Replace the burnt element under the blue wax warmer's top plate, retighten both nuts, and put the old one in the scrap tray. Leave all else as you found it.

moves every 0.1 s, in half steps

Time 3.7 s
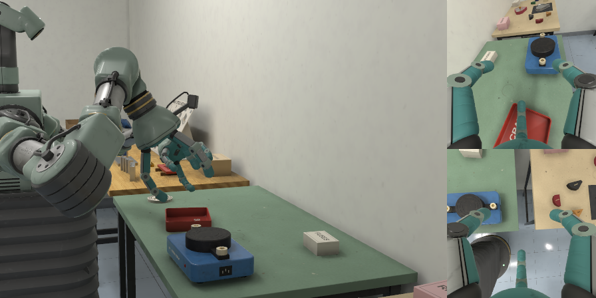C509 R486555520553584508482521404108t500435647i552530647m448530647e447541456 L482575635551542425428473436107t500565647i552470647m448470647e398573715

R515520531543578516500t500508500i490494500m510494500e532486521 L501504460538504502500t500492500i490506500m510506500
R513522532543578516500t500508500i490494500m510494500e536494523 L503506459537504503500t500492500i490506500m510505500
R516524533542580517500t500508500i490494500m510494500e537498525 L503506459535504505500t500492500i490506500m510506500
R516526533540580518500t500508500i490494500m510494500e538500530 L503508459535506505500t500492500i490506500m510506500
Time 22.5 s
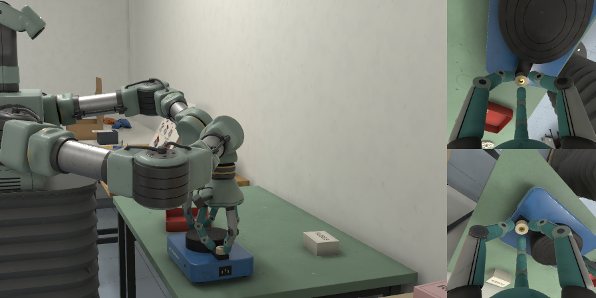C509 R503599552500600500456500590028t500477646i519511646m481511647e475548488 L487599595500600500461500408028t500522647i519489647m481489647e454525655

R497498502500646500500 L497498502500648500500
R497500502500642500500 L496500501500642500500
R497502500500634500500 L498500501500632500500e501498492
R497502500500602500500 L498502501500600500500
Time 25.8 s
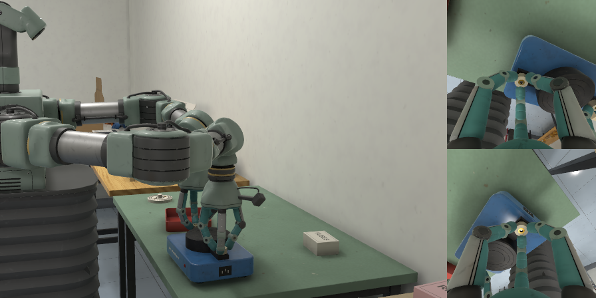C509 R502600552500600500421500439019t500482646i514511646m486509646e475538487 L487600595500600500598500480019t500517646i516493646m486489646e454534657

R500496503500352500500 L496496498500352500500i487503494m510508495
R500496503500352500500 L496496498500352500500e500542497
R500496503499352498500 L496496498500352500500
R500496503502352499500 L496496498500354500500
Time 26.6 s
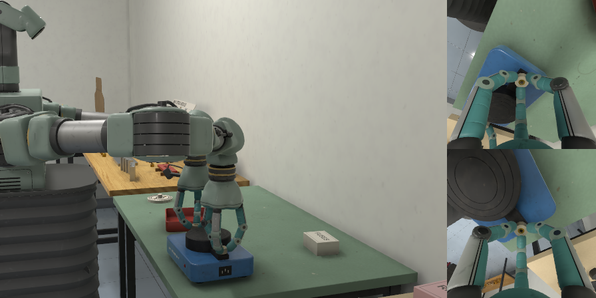C509 R503600552500600500577500436019t500482646i513511646m485508646e475529488 L487600595500600501498499600019t500517647i516493646m485490646e454546657

R497496502500352500500 L499496498499354498500
R497496502500354500500 L499496498500354500500
R497496502500362500500 L497496500500362500500e497542485
R497496502500404500500 L498496501499404498500i487502495
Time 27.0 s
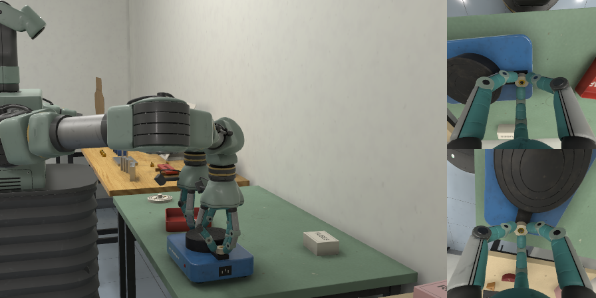C509 R503600552500600500600500508019t500482646i513511646m486508646e475526489 L487600595499600500429499570019t500517647i516493646m485490647e453553655

L498496501499452498500
R497496502500486500500 L498496501
Li489502496m510506495
L498498501500500500500i488503495m511507494
R497496502500502500500t500506498i494494497m508496496 Lt500493497i491502497m508505496
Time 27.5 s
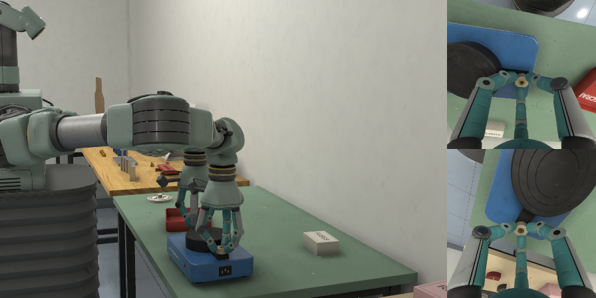C509 R503600552500600500596500529019t500482646i513510646m486508646e475525489 L487600595500600500416500554019t500517647i515493646m485490647e453556655

R496496501500508500500t500502499i498498499m503499499 L498496501500508500500t500498499i497501499m503502499
R496496501500520500500t500499500i501500500m499500500 L498496501500522500500t500501500i501500500m499500500
R496494501500552500500t500498500i502501500m498501500 L498494501500552500500t500502500i502499500m498499500
R497492502500586500500t500497500i502501500m497501500 L498492501500586500500t500503500i503498500m497498500
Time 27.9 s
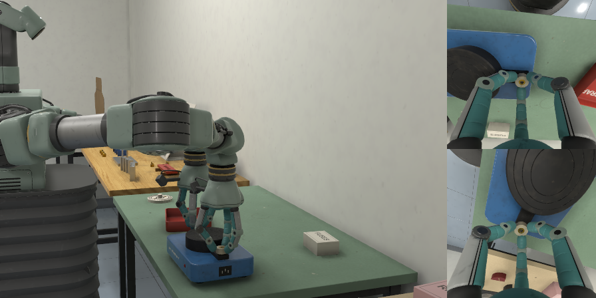C509 R503600552500600500598500517022t500480646i515511647m484510647e475525489 L487600595500600500423500564022t500519647i516492647m483490647e453554655

R497492502500616500500 L498492501500616500500t500503500i503498500
R497492502500634500500t500499500 L498494501500634500500
R496494501500644500500 L498496501500644500500t500502500
R498496501500648500500i503500500m499501500 L497496502500646500500i501499500
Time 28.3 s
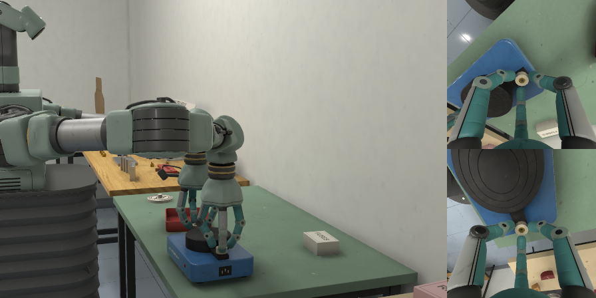C509 R503599552500600500583500445025t500478646i516512647m482510646e475528488 L487599595500600501488499599028t500522647i519490647m481488647e454547656

R497498500500648500500 L496496501498646501500i500499500e503468500
R498498501500648500500t500499500m499501500 L496496501498646501500m500501500
R498498501500646500500 L498498501498648501500i500499500
R498496501500646500500m499500500 L497498502500648500500
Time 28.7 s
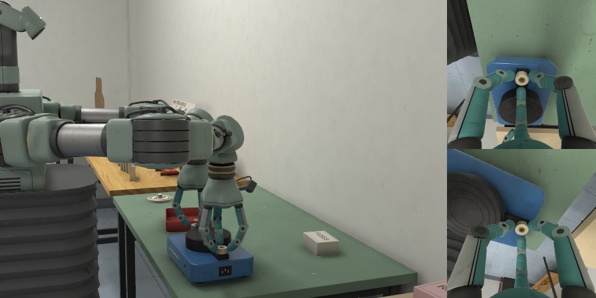C509 R503599552500600500508500400028t500478646i519512647m481511646e475532487 L487599595499600500570500571029t500523647i519490647m481489647e454541657

R497496500500648500500i501499500 L498496501499648498500
R496496501500648500500 L497496502500646500500
R497498502500648500500 L497496502500646500500e501476494
R497498502500646500500 L497498502500646500500
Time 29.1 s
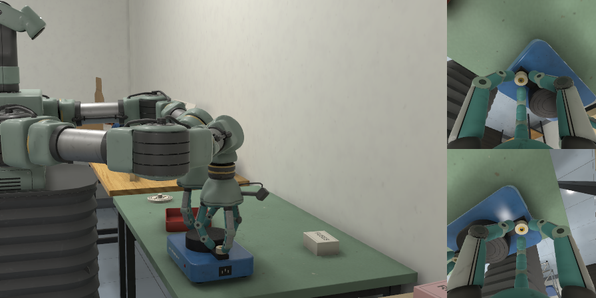C509 R503599552500600500427500431029t500477646i520511647m481511647e475537487 L487599595500600501600500490029t500523647i519489647m481489647e454534657

R498498501500648500500 L497498500498648501500
R498496501500648500500 L498496501498648501500
R498496501500648500500 L498496501498648501500
R496498501500646500500 L497498502500648500500
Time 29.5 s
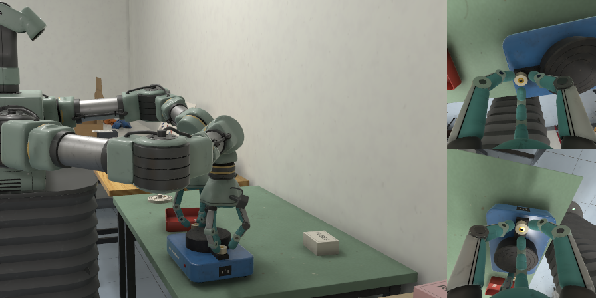C509 R503599552500600500401500514029t500477646i520511647m481511647e475542487 L487599595500600500554500416029t500523647i519489647m481489647e454530656

R497498502500646500500 L496498501500648500500
R497498502500646500500 L496496501499648498500
R498496501500648500500 L497496500498646501500
R498496501500648500500 L498498501500646500500
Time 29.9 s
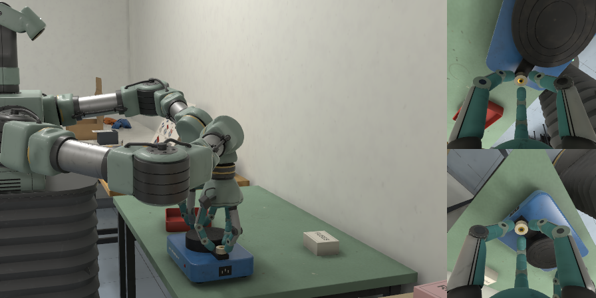C509 R503599552500600500449500586029t500477646i520511647m481511647e475547488 L487599595500600500468500405029t500523647i519489647m481489647e454525655

R498498501500648500500 L498498501500646500500e501494492
R497500502500644500500 L497500502500646500500
R497500502500634500500 L497500502498636501500
R497502502500616500500 L497502502500618500500
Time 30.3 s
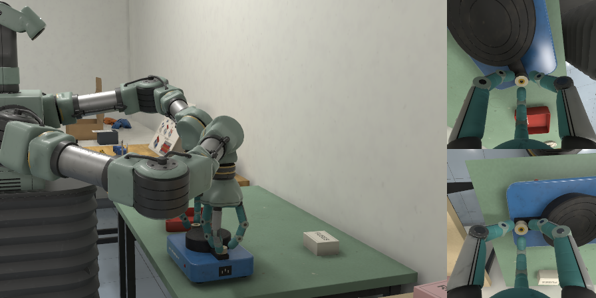C509 R503599552500600500533500594029t500477646i520511647m481511647e475553489 L487599595500600500407500464029t500523647i519489647m481489647e453523654

R497500500500578500500 L498500501500576500500
L498500501500538500500
Ri500501500
hold
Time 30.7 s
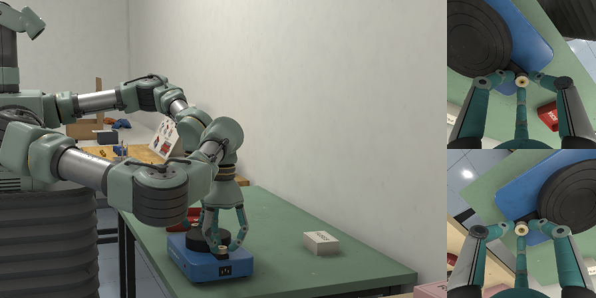C509 R503600552500600500563500577029t500477646i520511647m481511647e475556489 L487600595500600500400500498029t500523647i519489647m481489647e453522654

hold
R497498502500494500500t500504500i496498500m504498500 L496498501500492500500t500495500i496502500m504503500
R497500502500484500500i495497500 L496500501500484500500t500494500i495503500m505503500
R497500502500462500500t500504500m504498500 L496500501500462500500t500494500m505503500
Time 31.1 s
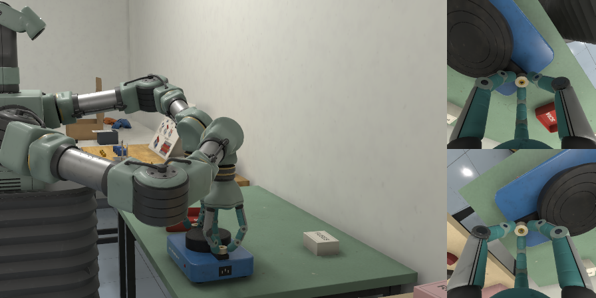C509 R503600552500600500561500580024t500480646i517510647m483510647e475556489 L487600595500600500400500494023t500519647i517490647m483490647e453522654

R498498501500438500500t500504500i495497500m504498500 L497498502499438498500i495503499m501501499
R498498501500404500500t500501500i498499499m501499499 L497498502499404498500t500497499i497501499m504503498
R498498501500376500500t500503498i495496497m505497497 L497498502500376500500t500494497i493503496m507506496
R498498501499360498500t500507496i491494494m509495495 L497498502500360500500t500492496i490504495m510507495
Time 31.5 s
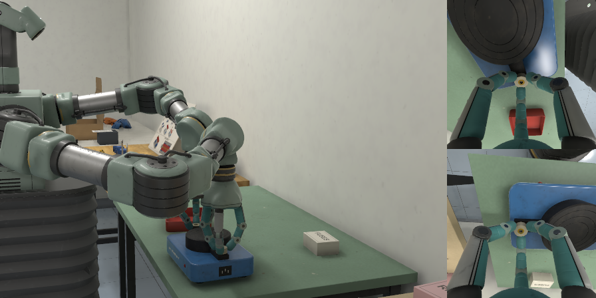C509 R502600552499600500503500600020t500481646i515509647m484509646e475552489 L487600595500600500422500437020t500517647i516492647m485490647e454524655

R498496501500354497500t500509496i489492494m512495495 L498498501500354500500
R498496501502354499500m511495495 L497498502500352500500i489504495m510508495e504526502
R498496501500352500500t500508497 L496498501500352500500t500492496i488505494m510509494
R498496501500352500500m509494495 L496496501500352500500t500491496i487505494m511509494
